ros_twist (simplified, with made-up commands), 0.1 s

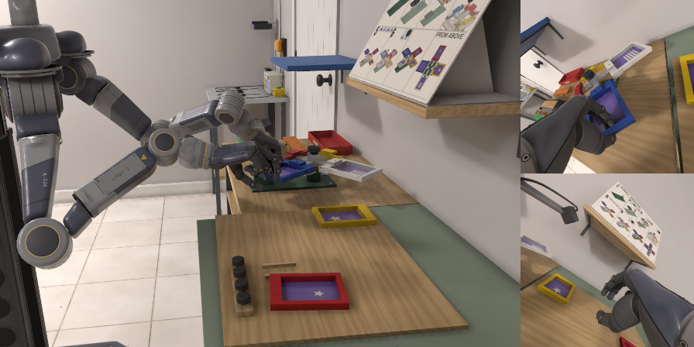R 561 -240 155, 64 -4 -77, 77 -6 64, 27, tips 15 26 124, 24 68 125, 6 68 126, -10 40 66, -21 40 59. L 613 36 82, 5 1 -100, -79 -61 -5, 7, tips 14 -33 125, 24 -56 125, 7 -56 125, -10 -43 56, -22 -42 51. Base. Camera 395 -1306 517, 13 94 -31, 99 -15 -2

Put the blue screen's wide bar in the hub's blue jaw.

right_twist: {linear: {x: 0.001, y: -0.004, z: -0.001}, angular: {x: 0.00, y: 0.00, z: 0.00}}
right_gripper: {position: 0.027}
right_thumb: {thumb_x: 0.000, thumb_y: 0.000, thumb_z: 0.000}
right_index: {index_x: 0.000, index_y: 0.000, index_z: 0.000}
right_middle: {middle_x: 0.000, middle_y: 0.000, middle_z: 0.000}
right_ring: {ring_x: 0.000, ring_y: 0.000, ring_z: 0.000}
right_little: {little_x: 0.000, little_y: 0.000, little_z: 0.000}
left_twist: {linear: {x: 0.047, y: -0.056, z: 0.001}, angular: {x: 0.00, y: -0.02, z: 0.32}}
left_gripper: {position: 0.000}
left_thumb: {thumb_x: 0.000, thumb_y: 0.000, thumb_z: 0.000}
left_index: {index_x: 0.000, index_y: 0.000, index_z: 0.000}
left_middle: {middle_x: 0.000, middle_y: 0.000, middle_z: 0.000}
left_ring: {ring_x: 0.000, ring_y: 0.000, ring_z: 0.000}
left_little: {little_x: 0.000, little_y: 0.000, little_z: 0.000}
cmd_vel: {linear: {x: 0.000, y: 0.000}, angular: {z: 0.00}}
